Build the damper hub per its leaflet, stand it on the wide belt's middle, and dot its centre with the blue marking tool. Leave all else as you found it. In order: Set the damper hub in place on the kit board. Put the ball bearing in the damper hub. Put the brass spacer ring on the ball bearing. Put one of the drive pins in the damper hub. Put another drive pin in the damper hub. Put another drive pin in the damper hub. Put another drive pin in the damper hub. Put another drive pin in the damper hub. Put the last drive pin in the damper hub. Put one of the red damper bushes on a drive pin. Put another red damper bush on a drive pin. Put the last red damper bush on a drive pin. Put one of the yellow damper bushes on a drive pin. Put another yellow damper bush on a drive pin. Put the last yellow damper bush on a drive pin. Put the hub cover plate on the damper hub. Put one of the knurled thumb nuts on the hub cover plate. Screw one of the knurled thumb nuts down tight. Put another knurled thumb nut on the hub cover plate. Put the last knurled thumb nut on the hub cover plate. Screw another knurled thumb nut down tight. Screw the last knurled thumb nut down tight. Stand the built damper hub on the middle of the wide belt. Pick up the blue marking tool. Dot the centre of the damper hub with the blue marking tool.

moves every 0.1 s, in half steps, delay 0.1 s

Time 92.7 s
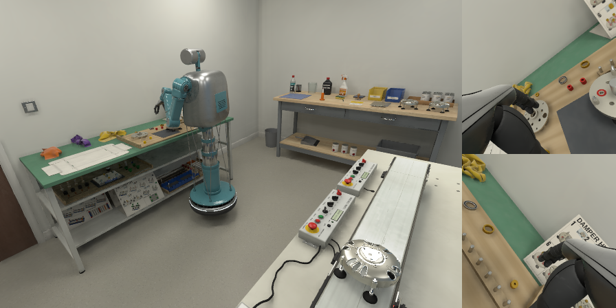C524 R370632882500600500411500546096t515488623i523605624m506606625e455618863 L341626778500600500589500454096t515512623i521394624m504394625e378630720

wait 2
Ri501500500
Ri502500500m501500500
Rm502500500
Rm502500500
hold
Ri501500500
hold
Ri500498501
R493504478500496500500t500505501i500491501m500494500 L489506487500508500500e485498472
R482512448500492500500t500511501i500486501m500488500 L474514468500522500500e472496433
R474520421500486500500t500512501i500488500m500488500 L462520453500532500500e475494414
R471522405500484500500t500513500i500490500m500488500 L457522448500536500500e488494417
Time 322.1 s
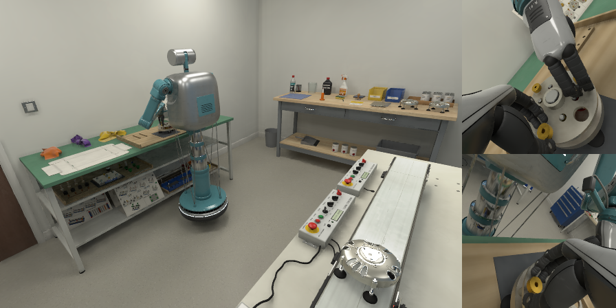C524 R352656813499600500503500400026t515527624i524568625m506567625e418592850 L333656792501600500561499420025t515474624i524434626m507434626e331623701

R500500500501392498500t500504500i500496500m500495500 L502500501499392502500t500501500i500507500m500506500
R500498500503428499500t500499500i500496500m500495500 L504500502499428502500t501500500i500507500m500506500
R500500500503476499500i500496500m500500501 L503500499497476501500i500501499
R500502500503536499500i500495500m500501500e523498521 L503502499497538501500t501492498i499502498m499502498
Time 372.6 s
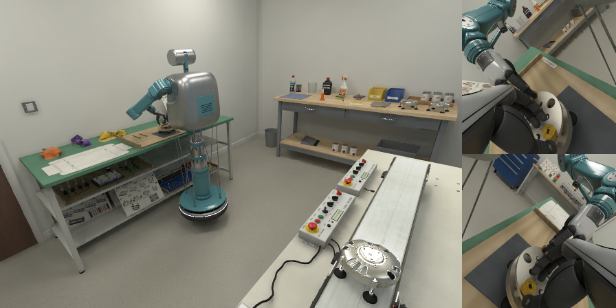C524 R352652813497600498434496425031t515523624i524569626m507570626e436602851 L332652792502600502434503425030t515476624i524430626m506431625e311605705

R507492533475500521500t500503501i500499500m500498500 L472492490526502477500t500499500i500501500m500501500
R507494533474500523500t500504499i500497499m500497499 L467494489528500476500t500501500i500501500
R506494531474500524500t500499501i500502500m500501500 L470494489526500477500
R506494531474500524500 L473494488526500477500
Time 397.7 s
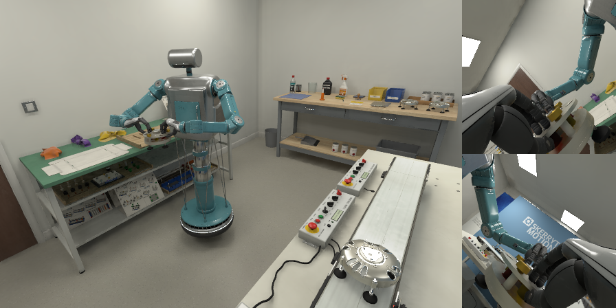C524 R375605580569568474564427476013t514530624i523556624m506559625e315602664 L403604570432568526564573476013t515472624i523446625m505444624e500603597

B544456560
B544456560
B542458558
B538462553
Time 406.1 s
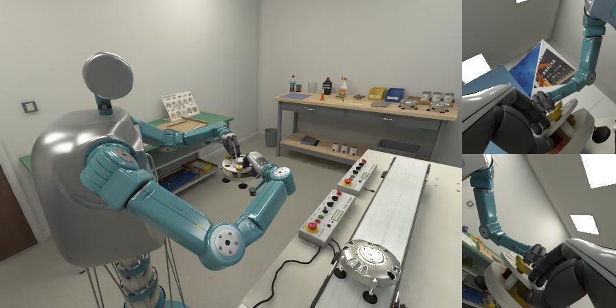C524 R511605456472567569475425562012t515531624i523556625m506559625e489602355 L500604483528567431475574562012t515472624i523446625m505443624e414604536

B519511486
B533518477
B543524471
B547526468
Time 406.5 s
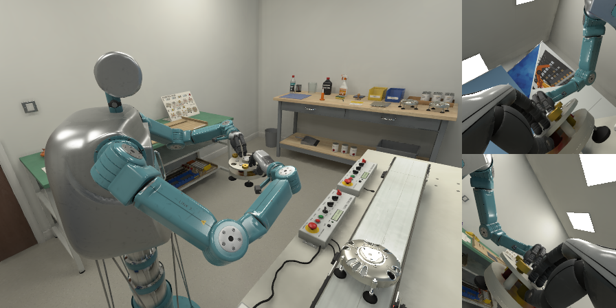C524 R519604459475567570478425563012t515531624i523556625m506559625e492602359 L510604487524567430478574564012t515472624i523446625m505443624e424604543

B545525468
B538522472
B528516480
B515509489
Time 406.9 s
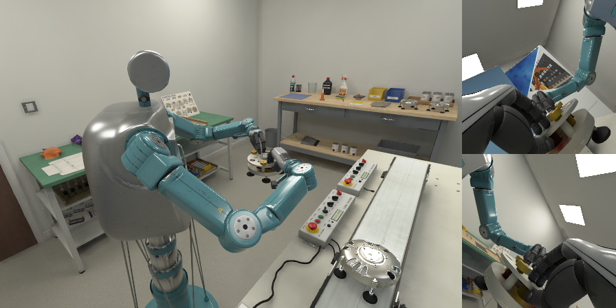C524 R537605464482567572484426565012t515531624i523556625m506559625e499602367 L530604493517567428484574565012t514472624i523446625m505443624e450603557

B507504495
B512507491
B525514482
B538521474
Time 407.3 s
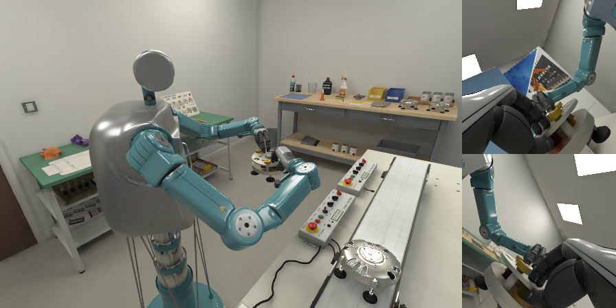C524 R540604464484567573486425565012t515531624i523556625m506559625e502602370 L534603493515567428487574566012t515472624i523445625m505443624e459604561

B546526470
B547527469
B543525471
Lt502475491m500509496 B534520476
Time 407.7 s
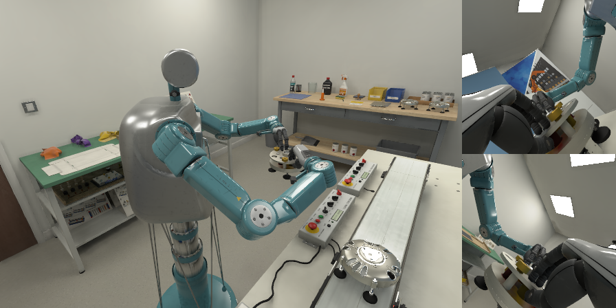C524 R560605469491567574492426566012t515531624i523556625m506559625e511602377 L556604499508567426492574566012t514472624i523446625m505443624e484604571

B522513484
B509505493
B505505494
B510512486
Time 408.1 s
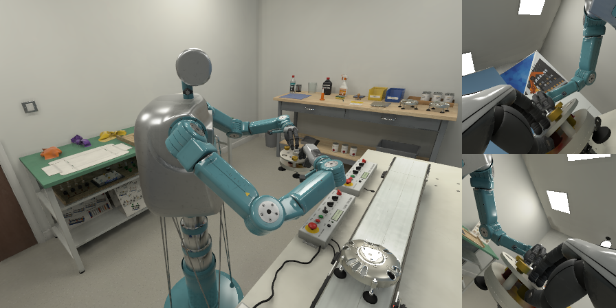C524 R568605470494567574495426567012t515531624i523556625m506559625e516602381 L565604500505567426495574567012t514472624i523446625m506443624e500604576

B520521475
B528530465
B535537458
B540542452
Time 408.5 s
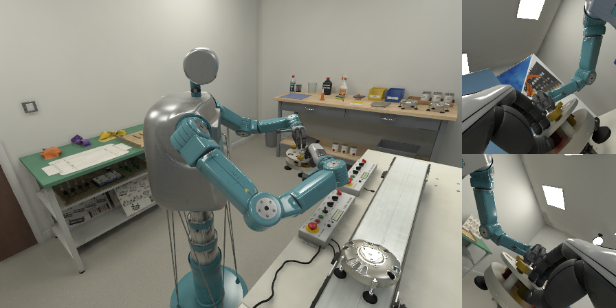C524 R576605471500567574501426567012t515531624i523556625m506559625e516602385 L576604501499567426501574567012t514472624i523446625m506443624e514604582

B542544449
B543544448
B542543449
B540541452
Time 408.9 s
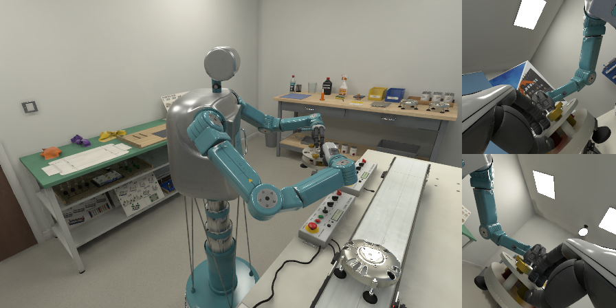C524 R591605471512567573512426566012t515531624i523556625m506559625e519602396 L596604501487567427511574566012t514472624i523446625m506443624e547604590

B535536457
B528530464
B521523473
B513514483
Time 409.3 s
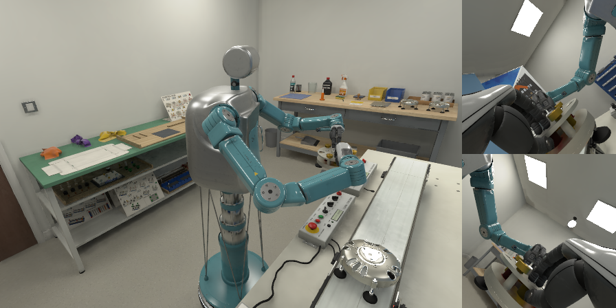C524 R604605469521567571520426564012t515531624i523556625m506559625e523602404 L613604498478567429520574564012t514472624i523446625m506443624e577604593

B505506493
B504505494
B511512487
B520522476
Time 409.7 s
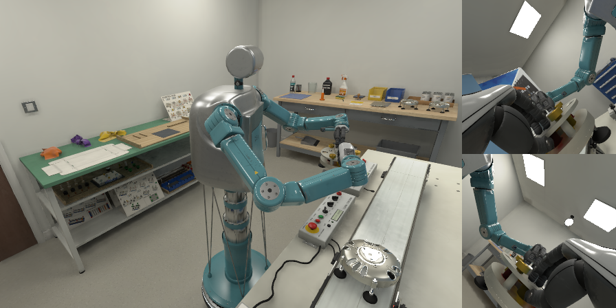C524 R606604468524567571521425563012t515531624i523556625m506559625e524602407 L615604496476567430522574563012t515472624i523446625m506443624e585604593

B528531467
B534537459
B539541454
B542544450
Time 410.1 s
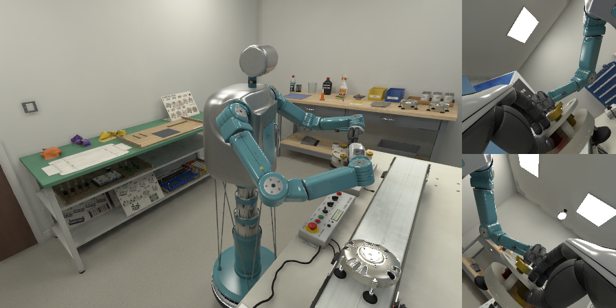C524 R617604466531567568528426560012t515531624i523556625m506559625e528602413 L630604493468567433529574561012t515472624i523446625m506443624e607604592

B543546449
B542545450
B539542452
B535537457
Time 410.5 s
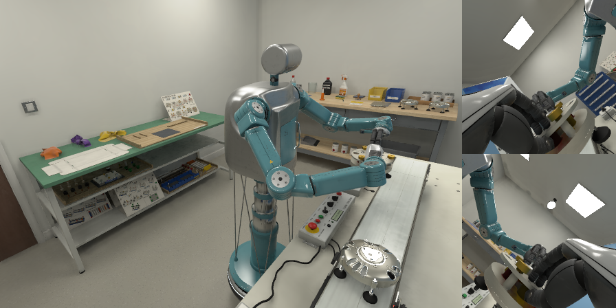C524 R633605460541567562538426555012t515531624i523556625m506559625e536602422 L649604485458567439538574555012t514472624i523446625m506443624e642604587

B530532464
B523525472
B515517481
B507508491
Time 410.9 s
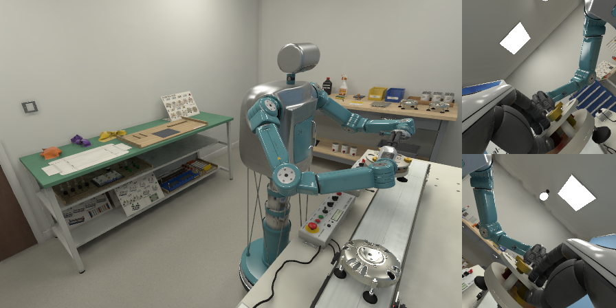C524 R642605455547567557543426551012t515531624i523556625m506559625e542602427 L661604478452567443543574551012t515472624i523446625m506443624e666604579

hold
hold
hold
hold
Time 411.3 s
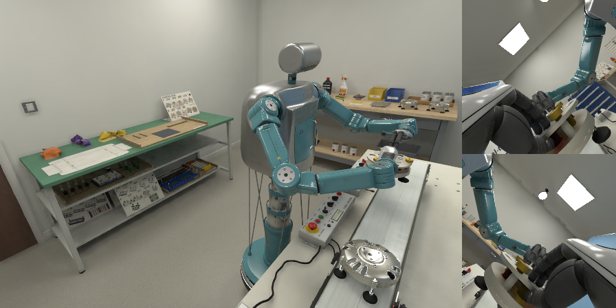C524 R642604454548567557543425551012t515531624i523556625m506559625e543602428 L661604477452567444544574551012t515472624i523446625m506443624e669604577

R500496500500500500500 L501496503500500500500
hold
Rm500494498
R497494501
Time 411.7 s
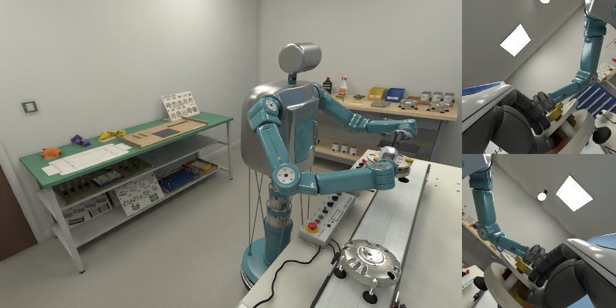C524 R642605454549565558543424550012t514531624i523556625m506559625e543603428 L661604477451566443543575550012t515471623i523446625m506443624e669604578

R501496498 L503496499
R516508479 L517506480
R530522460 L532520460
R536540453 L538540454
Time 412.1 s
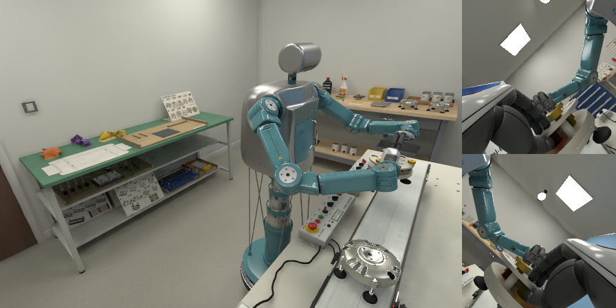C524 R644606452549565558543424550012t515531624i523556625m507559625e545603429 L664606474451566443543575550012t515471623i523446625m506443624e669604575

R530554460 L532556460
R517564477 L518566478
R506570492 L506570492
R500574500 L500574500
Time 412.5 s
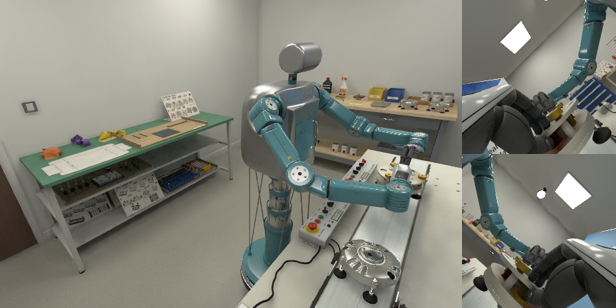C524 R650621444549565558543424549011t515531624i523556625m507559625e556604433 L670621467451566443543575550012t515471623i523446625m506443624e666605561

R498572499 L499572502
R498562499 L499562502
R499550502 L499548502
R499532502 L499532502
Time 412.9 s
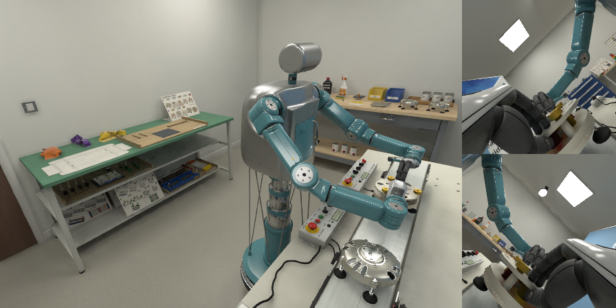C524 R650634444549565558543424549011t515531624i523556625m507559625e560605437 L669634467451566443543576550012t515471623i523446625m506443624e663607558

R500520500 L500520500
R498514499 L500512500
R500512500t503524491m499494498 L500512500
R500506500
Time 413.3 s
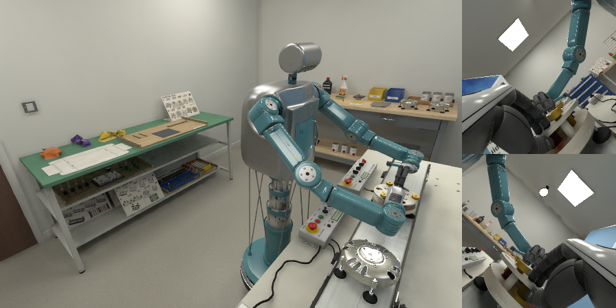C524 R650640444549565558543424549011t515531624i523556625m507559625e563606439 L669639467451566443543575550012t515471623i523446625m506443624e661606555

hold
Lm500510496
hold
R502504501t502518494i499495498m500495498 L500504500t501481494m500508497
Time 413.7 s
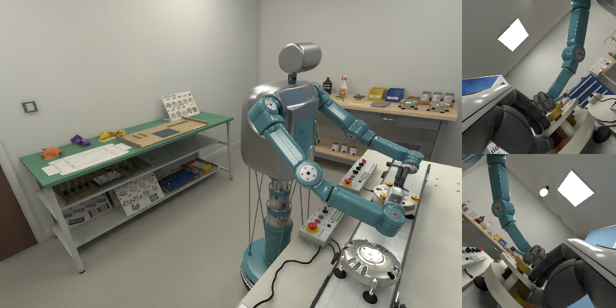C524 R650640444549565558542424549011t515531624i523556625m506559625e564605439 L669640467451566443543575550012t515471623i524445625m506443624e661606554

Rt501506498i500498499m500498499 Lt500493499i500501500m499503499
Rt500499500i500501500m500501500 Lt500501500i500499500m499500500
Rt500499500i500502500m500502500 Lt500501500m499498500
Rt500499500m500503501 Lt500501499i500497500m500497500
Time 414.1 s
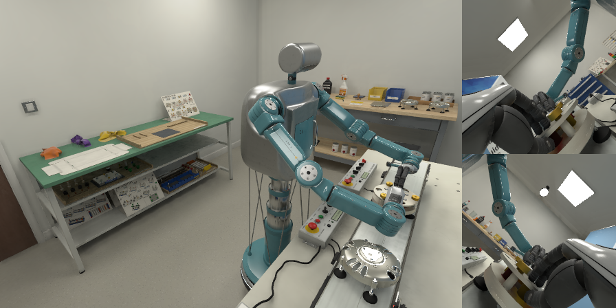C524 R650640445549565558543424550014t515529624i523557625m507559624e565605440 L669640467451566443543575550014t515473624i524445625m506443624e661606553

Rt500499500i500503501m500504501 Lt500502499i500497500m500497500
Rt500495500i500508501m500508501 Lt500505500i500492500m500493500
R500504500i500511501m500509501 Lt500503501i500488501m500493501
Rt501498501i500512501m500509501 Lt500500501i500490500m501494501
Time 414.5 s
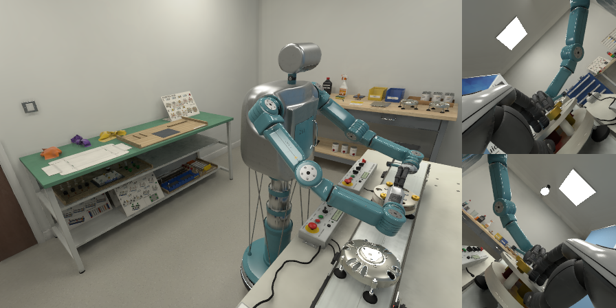C524 R650640444548566557543425550021t514526624i523560625m506563624e564605439 L669640467452567444544574551023t515476623i524439625m506438624e661606554

Rt501501500i500506500m500503500 Lt500497501i500496501
R495502497i501500500m500499500 L501500503
R483500482496500503500t500501500 L514498516503500499500i500501500m500499500
R472496467494500503500e475492475 L528496533505500496500
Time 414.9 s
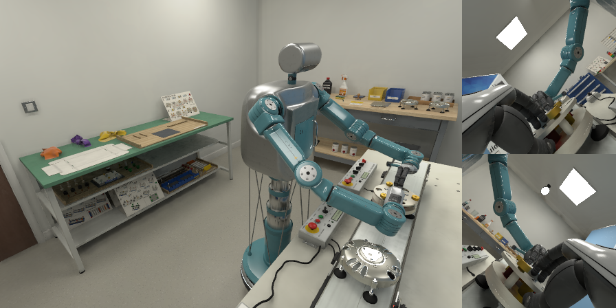C524 R650641444548567557543426551027t515526624i524569625m506568625e564605439 L670640468452567444544574551027t515474625i524432626m507433625e661606554

R468488463494502506500i500499500e466490471 L534488538505500496500e523488533
R468476463495502504500 L532478537505500496500
R468458470 L525458534
R472446476499502502500 L517446532503498499500
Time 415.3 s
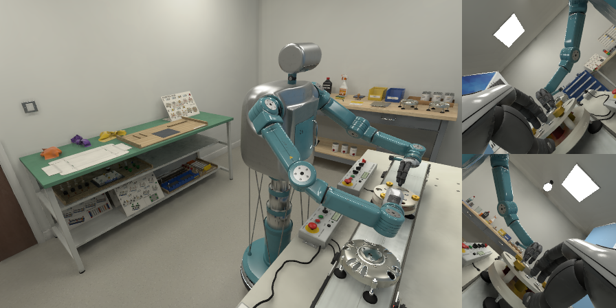C524 R643637436546571553546429553026t515526624i524567626m506568625e557604434 L677637476454571446546571553026t515474625i524433625m506433625e666604560

R476452485498512508500 L511450526507488499500
R477464492497524514500 L506462523514476499500
R474468498495530518500 L499470527517470498500
R471468498495532518500 L497470528517468498500
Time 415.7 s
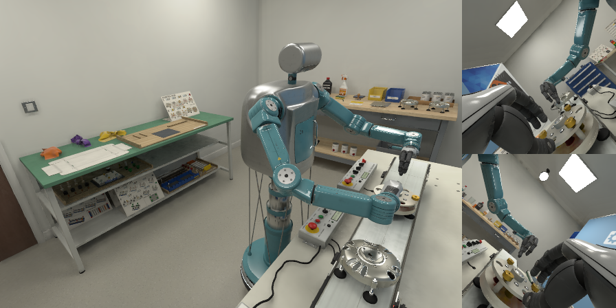C524 R637628433547575546558434549026t515526624i524567626m506567625e543603429 L679627481462576447540565564026t515474625i524433625m506433625e668605574

R471470498495532518500e416472476 L498470529517466498500
R472470497495532518500e424460476 L498470529519466499500
R471470496496532516500e433454478 L498470529519468499500
R470470498496532516500 L498470529517468498500
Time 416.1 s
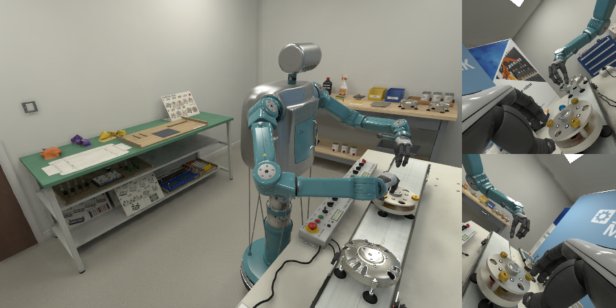C524 R631622431545584531576446535026t515526624i524567626m506567625e526598424 L680621488476584450523554581026t515474625i524433625m506433625e670601593

R471470498495532518500 L498470529517468498500e516442556
R472470497495532518500 L498470529519468499500
R472470497495534518500 L498470529519468499500
R472472497495534518500 L498470529519468499500
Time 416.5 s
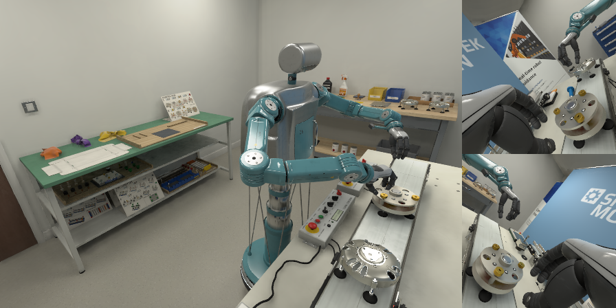C524 R625616430540590517589458517026t515526624i524567626m506567625e514586420 L680616494489590458503542591026t515474625i524433625m506433625e673589605

R472470497495532518500 L499470527519468499500
R473470495497532519500 L501472528519466499500
R473472495496534520500 L501472528519466499500
R473472495494534520500 L502472526519466499500
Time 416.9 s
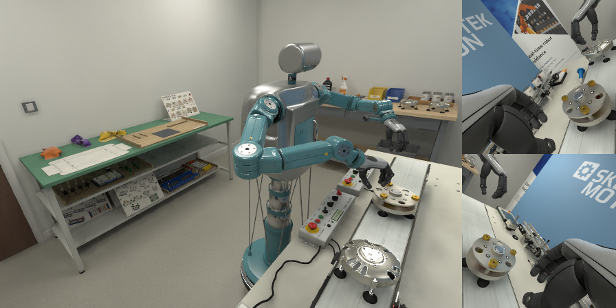C524 R618610429530595505595470496026t515526624i524567626m506567625e509578419 L680610501500595470481530594026t515474625i524433625m506433625e674582609

R474470493495534518500 L502470526520466497500
R476472494495532518500 L500472525517470498500
R486484497496520512500 L501484516510482498500
R496494500
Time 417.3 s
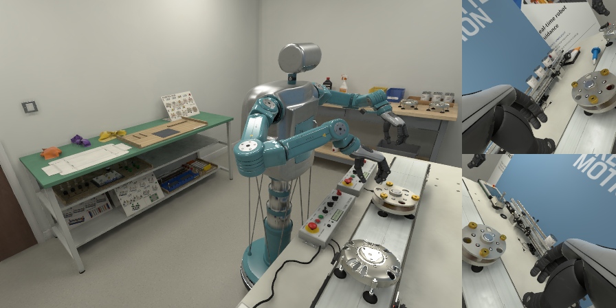C524 R613604427518598496595482474026t515526624i524567626m506567625e511575417 L680604507507598482461519590026t515474625i524433625m506433625e676579608

L500500500
L500500500502500501500
L500500500
hold
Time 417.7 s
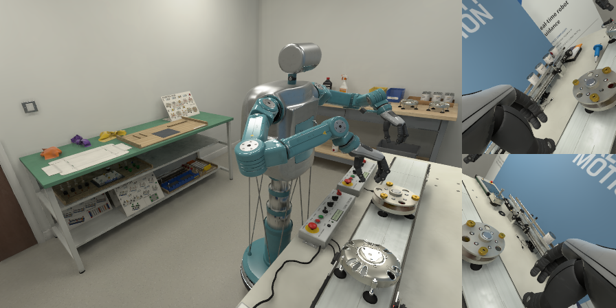C524 R612604427517598495595483473026t515526624i524567626m506567625e512575417 L681603507507598484460518590026t515474625i524433625m506433625e676579607

hold
hold
R499502502 L498500499
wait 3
B499497503
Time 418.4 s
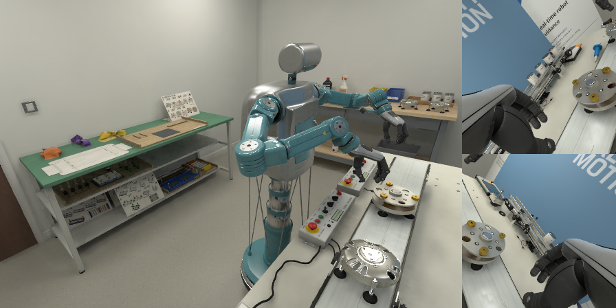C524 R612604428517598495595483473026t515526624i524567626m506567625e512575417 L680604507507598484460517590026t515474625i524433625m506433625e676579607

B498491513
B496482526
R496500498 L496500498 B494473539
B493465550
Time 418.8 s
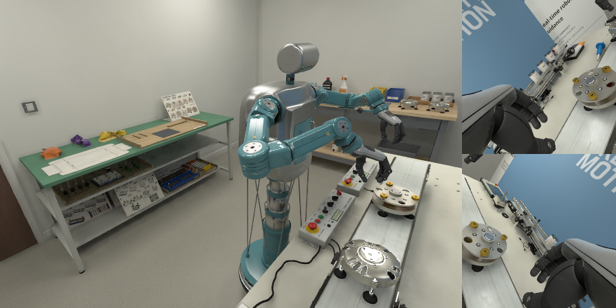C524 R614604428517599496596483478026t515526624i524567626m506567625e514575413 L678604510508598484455517587026t515474625i524433625m506433625e670579609

B492458559
B492454566
B492451571
B491450572
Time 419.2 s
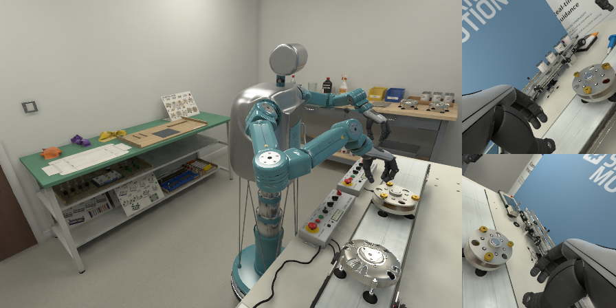C524 R620604427517598499598483497026t515526624i524567626m506567625e524575395 L667604520511598486439518577026t515474625i524433625m506433625e643579615

B491451571
B492453567
B493458561
B493464552
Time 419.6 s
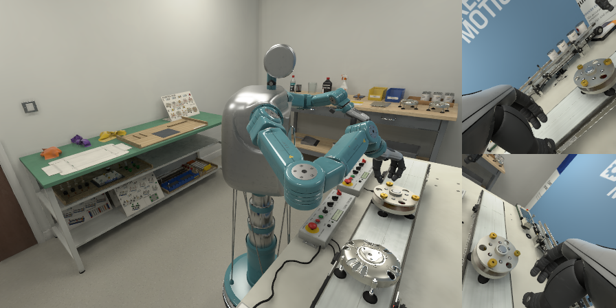C524 R627604427517598503597483518026t515526624i524567626m506567625e540575375 L652604529513598489424518562026t515474625i524433625m506433625e608579617

B494472541
B496480529
B498489516
hold
